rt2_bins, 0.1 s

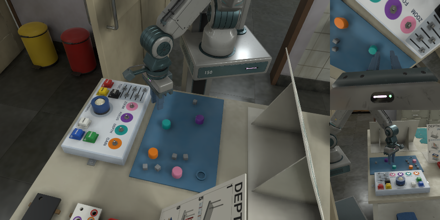R 403 -325 80, 1 0 -100, -93 -36 0, 26. Camera 959 -401 645, -67 12 -73, 17 99 1

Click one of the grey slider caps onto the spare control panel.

0 122 146 126 129 129 144 195
